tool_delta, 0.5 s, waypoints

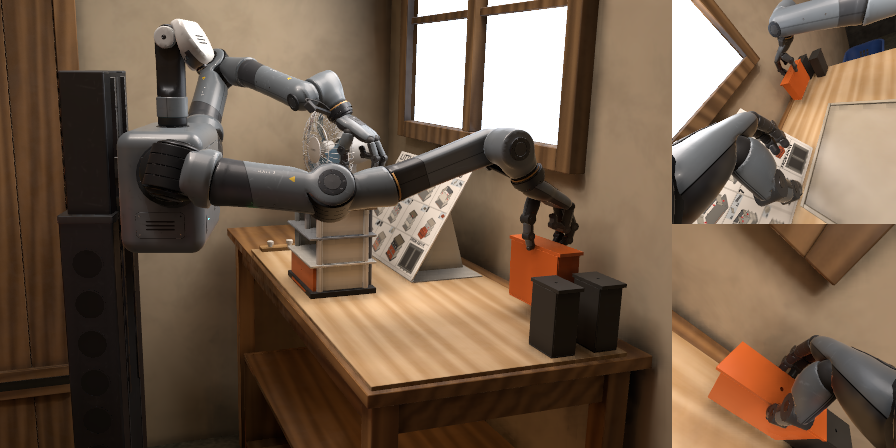R 425 339 1423, 0 100 -1, 95 0 31, 48, tips 17 13 124, 26 78 125, 6 78 125, -13 40 61. L 60 244 1737, 0 100 0, -92 0 39, 50, tips 17 -13 123, 27 -80 124, 6 -80 124, -13 -40 67. Base. Camera 1262, 0 21 98, 100 -1 0

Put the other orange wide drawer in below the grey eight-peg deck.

R500500482500500500486t501518498i499491499m500491498r500501497 L500501499500500500501t501499500i500500500m500499500r500500500 B500500500
